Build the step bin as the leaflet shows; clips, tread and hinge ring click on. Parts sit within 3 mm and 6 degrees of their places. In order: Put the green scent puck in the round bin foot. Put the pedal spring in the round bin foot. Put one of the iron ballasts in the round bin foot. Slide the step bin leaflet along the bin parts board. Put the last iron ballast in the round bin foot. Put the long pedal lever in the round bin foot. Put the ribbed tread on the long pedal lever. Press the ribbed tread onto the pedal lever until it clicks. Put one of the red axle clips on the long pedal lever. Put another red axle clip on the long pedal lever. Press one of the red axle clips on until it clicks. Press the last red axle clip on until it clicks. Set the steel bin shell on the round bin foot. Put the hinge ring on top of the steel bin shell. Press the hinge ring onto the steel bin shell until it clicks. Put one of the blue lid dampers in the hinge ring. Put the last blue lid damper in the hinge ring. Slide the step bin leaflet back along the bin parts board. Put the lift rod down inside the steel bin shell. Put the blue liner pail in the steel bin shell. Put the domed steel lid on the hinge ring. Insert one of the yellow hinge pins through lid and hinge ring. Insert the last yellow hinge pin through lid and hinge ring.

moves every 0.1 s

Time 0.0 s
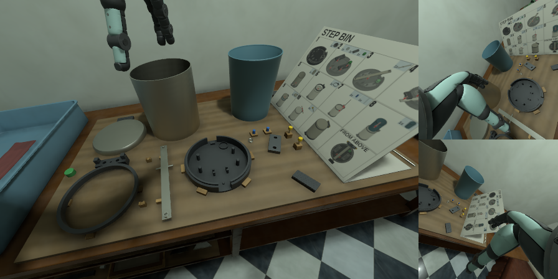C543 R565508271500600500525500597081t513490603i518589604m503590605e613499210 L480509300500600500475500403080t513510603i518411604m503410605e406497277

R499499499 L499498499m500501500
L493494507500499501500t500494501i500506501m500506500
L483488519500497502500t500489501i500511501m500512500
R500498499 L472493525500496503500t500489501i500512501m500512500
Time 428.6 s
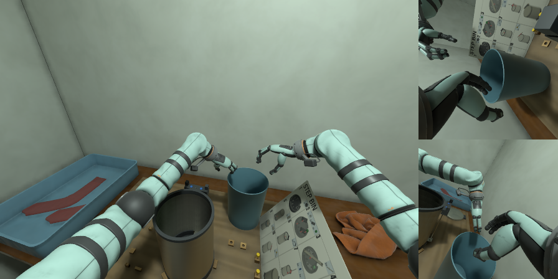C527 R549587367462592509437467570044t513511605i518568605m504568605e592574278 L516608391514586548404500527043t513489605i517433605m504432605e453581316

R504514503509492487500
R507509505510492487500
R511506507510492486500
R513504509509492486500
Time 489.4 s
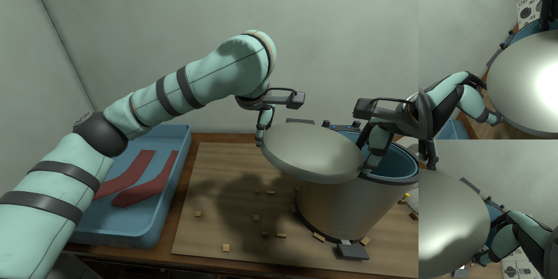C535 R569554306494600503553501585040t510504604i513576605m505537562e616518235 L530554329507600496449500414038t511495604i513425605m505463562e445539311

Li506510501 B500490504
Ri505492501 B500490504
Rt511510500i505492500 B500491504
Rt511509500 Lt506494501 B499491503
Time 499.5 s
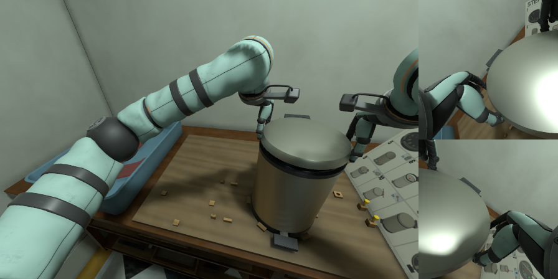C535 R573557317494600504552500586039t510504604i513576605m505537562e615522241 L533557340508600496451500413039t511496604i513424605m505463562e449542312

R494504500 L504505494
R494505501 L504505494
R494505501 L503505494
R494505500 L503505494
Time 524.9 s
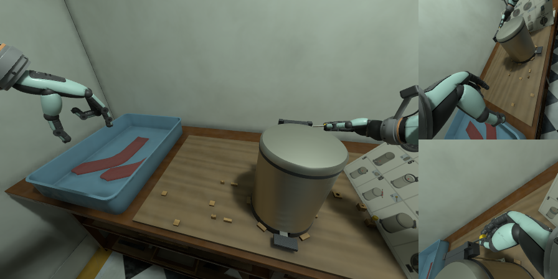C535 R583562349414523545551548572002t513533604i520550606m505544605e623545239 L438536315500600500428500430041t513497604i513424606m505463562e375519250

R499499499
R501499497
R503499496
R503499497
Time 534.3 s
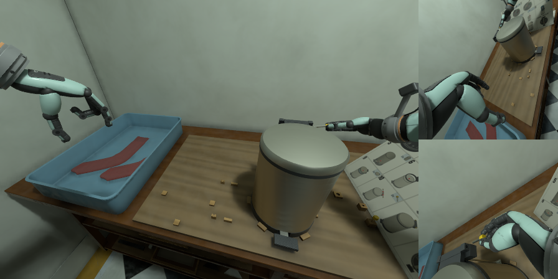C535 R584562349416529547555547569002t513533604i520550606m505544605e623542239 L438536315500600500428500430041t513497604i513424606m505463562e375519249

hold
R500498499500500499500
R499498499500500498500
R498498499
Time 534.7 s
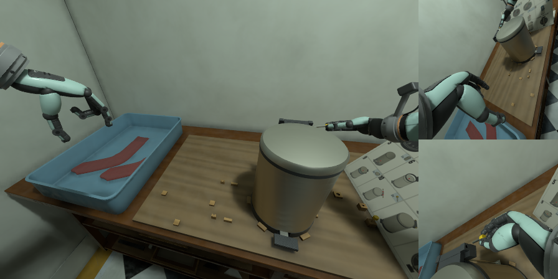C535 R584562349417531547556546569002t513533604i520550606m505544605e622541239 L438536315500600500428500430041t513497604i513424606m505463562e375519249

R497498499500500499500
R496499500
R496499500
R497498499
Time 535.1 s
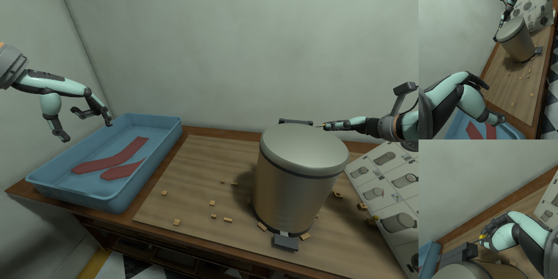C535 R583562349417531547556546569002t513533604i520550606m505544605e622541239 L438536315500600500428500430041t513497604i513424606m505463562e375519249

R498498499
hold
hold
R497499499
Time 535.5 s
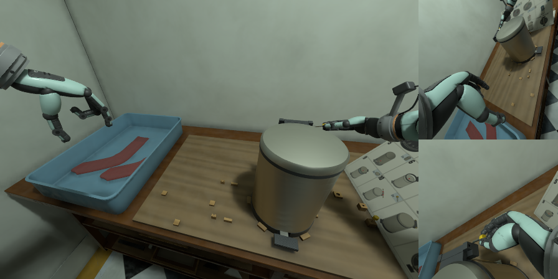C535 R582562349417531547556546569002t513533604i520550606m505545605e622541240 L438536315500600500428500430041t513497604i513424606m505463562e375519249

R494499500
R492498501
R492498501
hold
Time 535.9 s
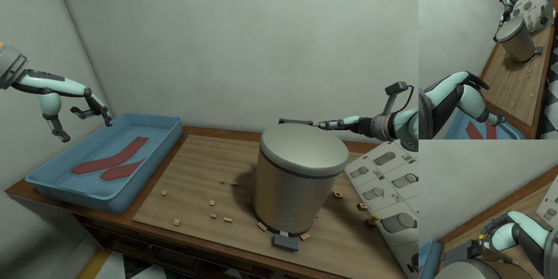C535 R580562350417531547556546569002t513533604i520550606m505545605e621541241 L438536315500600500428500430041t513497604i513424606m505463562e375519249

hold
hold
R495498499
R491498500
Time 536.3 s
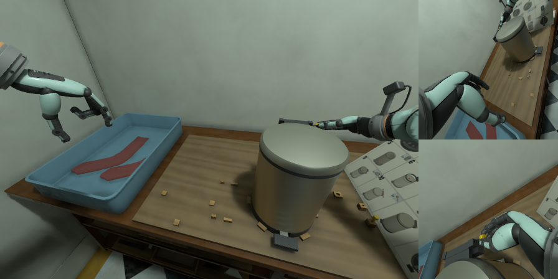C535 R578562350417531547556546569002t513533604i520550605m505545605e621540241 L438536315500600500428500430041t513497604i513424606m505463562e375519249

R489499500
R490499500t500506498i500497500m500495498
R492499500t500505498i500498500
hold
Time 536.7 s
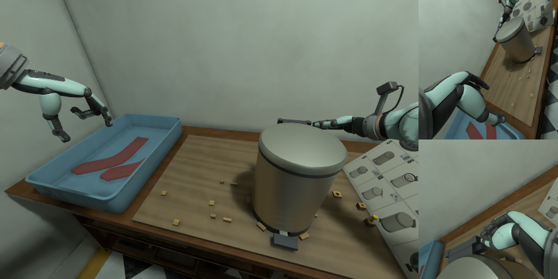C535 R575562351417531547556546569000t513537603i519545605m506543604e620540243 L438536315500600500428500430041t513497604i513424606m505463562e374519250

Rt500506498i500497499
hold
hold
Ri499497499m499496498
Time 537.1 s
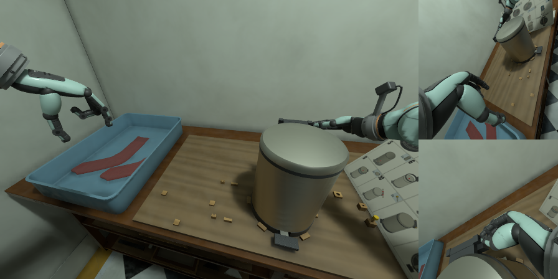C535 R575562351417531547556546569000t513538603i520545605m506543604e620540243 L438536315500600500428500430041t513497604i513424606m505463562e375519249

Rt500503499i499498499m499498499
Rt500495500i500504500m500505500
Rt499487502i501510501m500512501
Rt499484502i501511501m500513501
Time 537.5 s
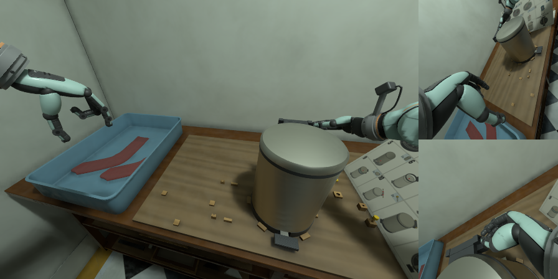C535 R575562351417531547556546569000t513537602i520549605m505547604e620540243 L438536315500600500428500430041t513497604i513424606m505463562e375519249

Rt499482503i500508501
Rt500482502
Rt500490501
Rt500499500
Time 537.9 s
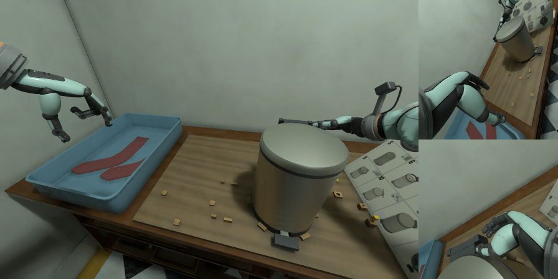C535 R575562351417531547556546569025t513519605i520556606m505556605e620540243 L438536315500600500428500430041t513497604i513424606m505463562e375519249

Rt500503500
hold
hold
hold
R501498498
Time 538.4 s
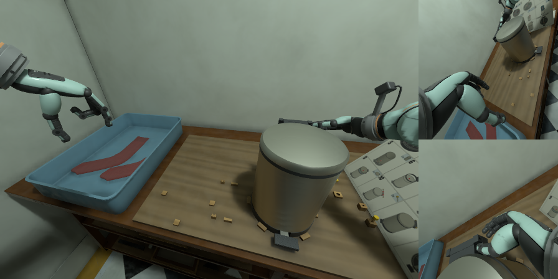C535 R575562351417531547556546569023t513522605i520556606m505557605e620540243 L438536315500600500428500430041t513497604i513424606m505463562e375519249

R507495494
R515493490
R517492489
R514493491
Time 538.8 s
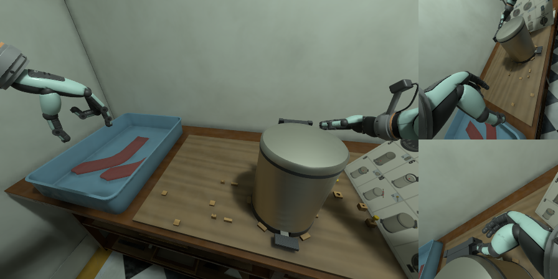C535 R580560348417531547556546569022t513522605i520556606m505557605e622540239 L438536315500600500428500430041t513497604i513424606m505463562e375519249

R508496495
R502498498
hold
hold
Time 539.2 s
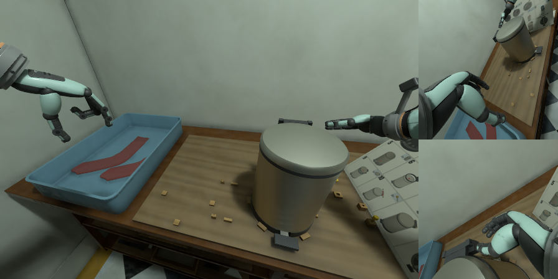C535 R582560347417531547556546569022t513522605i520556606m505557605e623540238 L438536315500600500428500430041t513497604i513424606m505463562e375519249

hold
Rt500497501i500505501m500497498
Rt500487502i498516502m499486488
Rt500476500i497526500m499482474
Rt500472498i494527497m500484465
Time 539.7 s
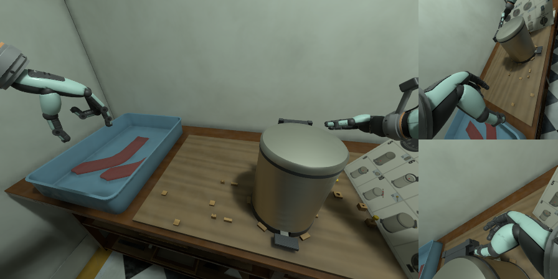C535 R582560347417531547556546569030t513515606i519566608m505548599e623540238 L438536315500600500428500430041t513497604i513424606m505463562e375519249

Rt500479497m501493470
Ri496509497m501498485
Rm501499494
Rm500500497
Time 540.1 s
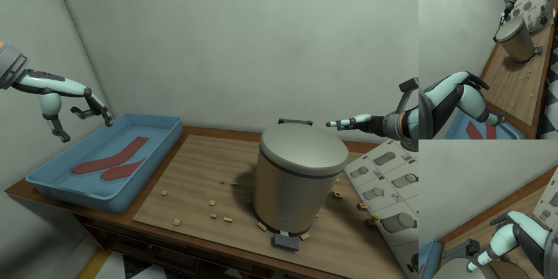C535 R582560347417531547556546569060t513490604i513589604m505536565e623540238 L438536315500600500428500430041t513497604i513424606m505463562e375519249

hold
Rt500499500
R501493499500498497500t500505501i499490499m500500499
R502484500500495492500t500509500i499483491
R508486501501491488500t500512496i500483488
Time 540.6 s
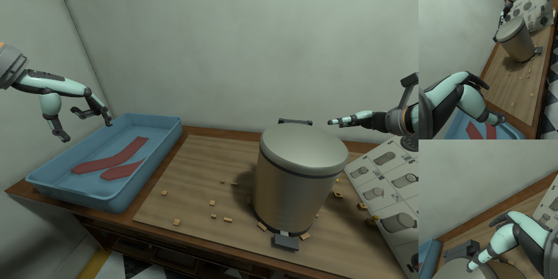C535 R583557347418536544556542571053t512493604i512579603m505536563e622539238 L438536315500600500428500430041t513497604i513424606m505463562e375519249

R520499504501490486500t501510494i501489489
R528509506501490485500t501507494i501490494
R531512507500489485500t501502493i501490498
R532513507500489484500i501489499e491506517
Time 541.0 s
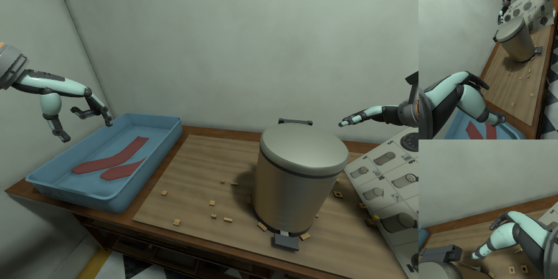C535 R594560349421554530551530580030t514508605i513564591m505536562e620542243 L438536315500600500428500430041t513497604i513424606m505463562e375519249

R531514506501490484500t499500488i501495500
R528515505501490485500t499506492i500496500
R524518505501490485500t500510494i500498500
R520520505501490484500t501510497
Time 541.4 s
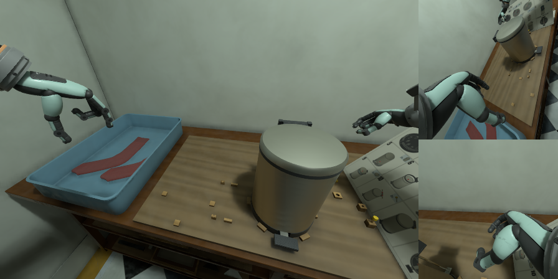C535 R607569352432571519543518588023t513512592i514557591m505536562e616546251 L439537315500600500428500430041t513497604i513424606m505463562e375519249

R517522504501489484500t501510499
R513524503501489484500t500501500i500499500
R510527501500490484500t500501499i501496499m500500498
R507529500500490484500t500501499i500499500m500501500
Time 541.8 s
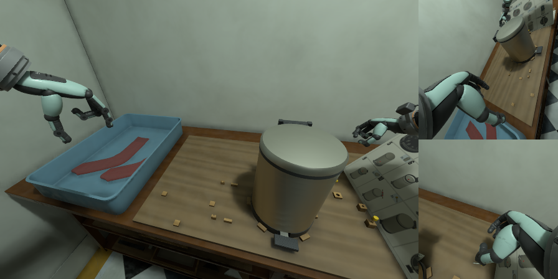C535 R614581354448585509531508595016t514518591i514556591m505536562e612550256 L439537315500600500428500430041t513497604i513424606m505463562e375519249

R504530500501490485500t501504500m500500501
R501532500501490485500i500502501m500500501
R499535500501489485500t500501500i500499500
R498535499501489485500t500502499i500496499m500500498
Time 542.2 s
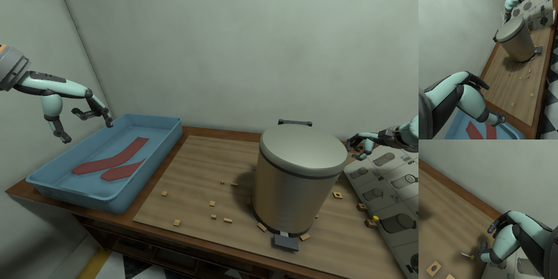C535 R616594354466594504518503598013t514521591i515556592m505537562e610556258 L439537315500600500428500430041t513497604i513424606m505463562e375519249

R497535499500490485500t500501500i500501500m500501500e496512503
R497534499500490485500i500502500m500500501
R498532499501490486500m500500501
R498527498501492488500
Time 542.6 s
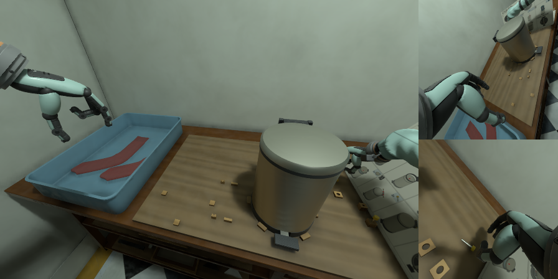C535 R615610354488599500502500600011t514522590i515556591m505537562e609561259 L438536315500600500428500430041t513497604i513424606m505463562e375519249

R498521498500494491500
R499512498500496494500
R500504498
hold
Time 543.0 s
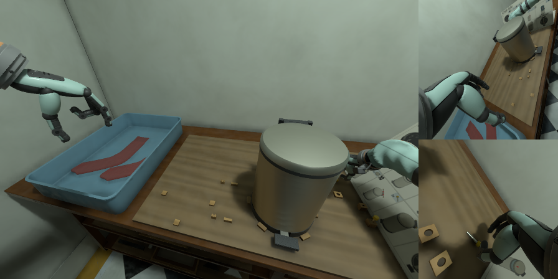C535 R615619354500600500493500600012t514522591i515556591m505537562e608564259 L438536315500600500428500430041t513497604i513424606m505463562e375519249

hold
R499504499500504500500t500502500i500498500
R498511500500508500500t500502499
R498514500501507500500t500502500
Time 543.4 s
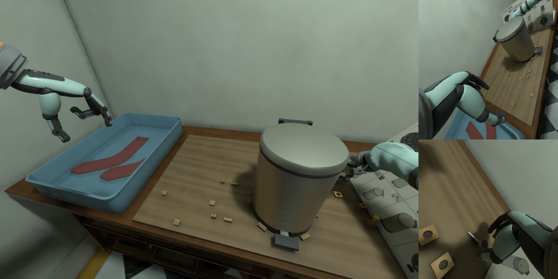C535 R615622354500600500499500600010t514524590i515555591m505537562e607565259 L438536315500600500428500430041t513497604i513424606m505463562e375519249

R498515499501505500500
R499515498500503500500t500503499i500497499m500500498
R500513498t500499500i500499500m499500500
R500507499t500501499i500497499m500500499
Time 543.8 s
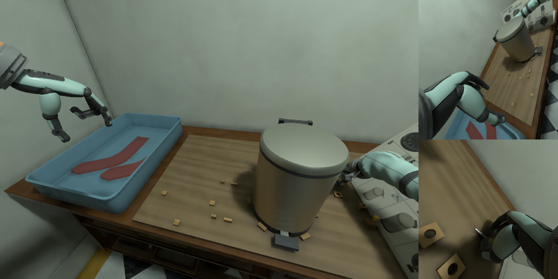C535 R615628354500600500504500600007t514525590i515554591m505537561e606568260 L438536315500600500428500430041t513497604i513424606m505463562e375519249

Rt500499501i500501501m500500501
hold
R499498498
hold
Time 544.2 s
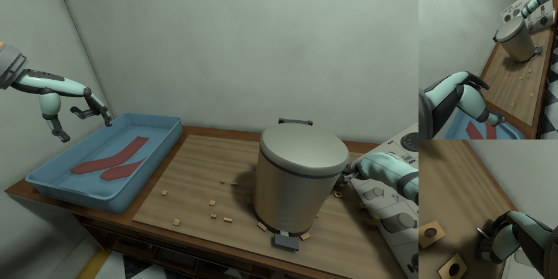C535 R615629354500600500504500600008t514525591i515554592m505536562e606568260 L438536315500600500428500430041t513497604i513424606m505463562e375519249

Rt500503500i500497500
Rt500505500i500495500
hold
Ri501495500
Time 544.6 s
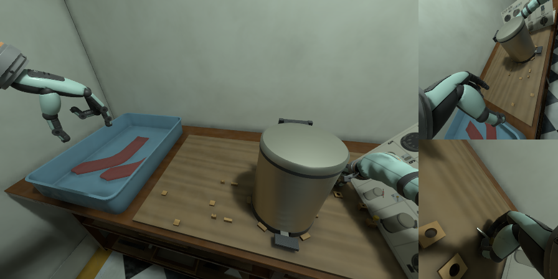C535 R615629354500600500504500600003t514529591i515551592m505536562e606568260 L438536315500600500428500430041t513497604i513424606m505463562e375519249

Ri501495500
Rt500502500i500495500
Rt500503500i500495500
Rt500504500i500496500
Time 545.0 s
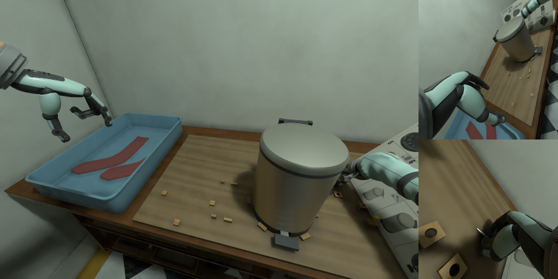C535 R615629354500600500504500600000t514530591i515546592m505536562e606568260 L438536315500600500428500430041t513497604i513424606m505463562e375519249

Rt500500499i500498499
Rt501502498i501497498m500500498
Ri501497497m500500497
Rt501504498i501496498
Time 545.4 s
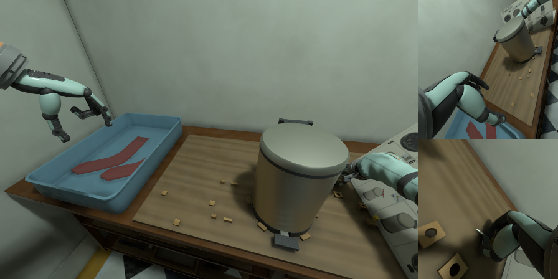C535 R615629354500600500504500600000t515531590i516545592m505537560e606568260 L438536315500600500428500430041t513497604i513424606m505463562e375519249

Rm500500497
hold
Rm500500497
R500497498
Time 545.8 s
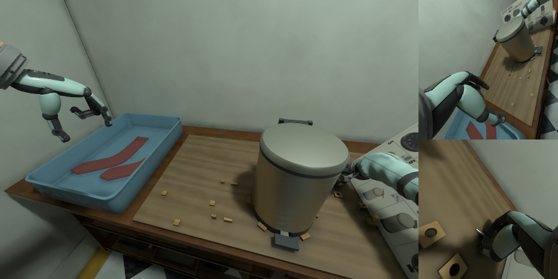C535 R615629354500600500504500600000t515531590i516544592m505537557e606568260 L438536315500600500428500430041t513497604i513424606m505463562e375519249

R500489498
R500480498
R499475498500501501500
R499471499499502501500e502483502
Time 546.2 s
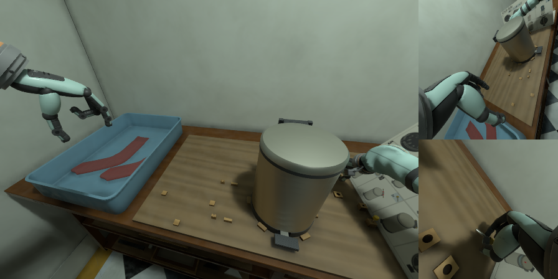C535 R615621354500600500505500600000t515531590i516544592m505537556e608565259 L438536315500600500428500430041t513497604i513424606m505463562e375519249

R497462498497503502500
R494454496496504503500
R488453493496505503500
R484453491495505503500
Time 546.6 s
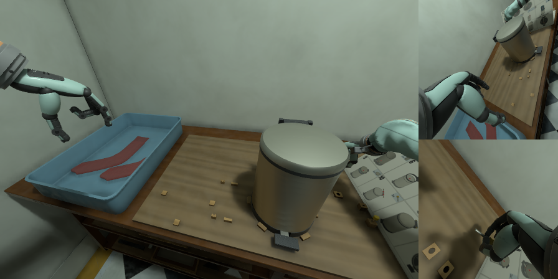C535 R611602352496600494512506599000t515531590i516544592m505537556e610554258 L438536314500600500428500430041t513497604i513424606m505463562e375519249

R481453490495505503500
R480454490495506503500
R481454490495506503500e494471503
R482454491495505503500
